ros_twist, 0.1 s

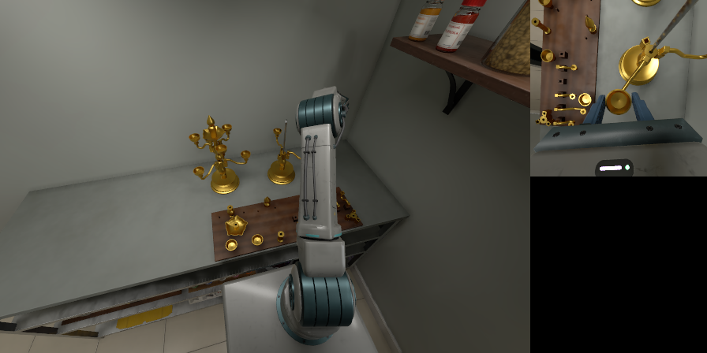R 609 -233 199, -5 34 -94, 99 14 -1, 47. Base. Camera 0 131 783, 65 -16 -75, -24 -97 0

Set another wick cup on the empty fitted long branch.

twist: {linear: {x: 0.000, y: 0.000, z: 0.000}, angular: {x: 0.00, y: 0.00, z: 0.00}}
gripper: {position: 0.056}
cmd_vel: {linear: {x: 0.000, y: 0.000}, angular: {z: 0.00}}
